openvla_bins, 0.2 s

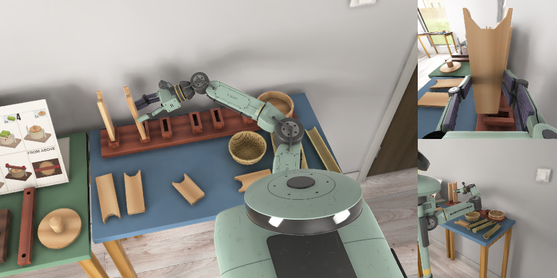R -251 -100 1552, -91 41 10, -26 -73 63, 61. Base. Camera 1341, -5 -61 -79

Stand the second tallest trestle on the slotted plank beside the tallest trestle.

131 116 138 130 123 142 109 128 128 128
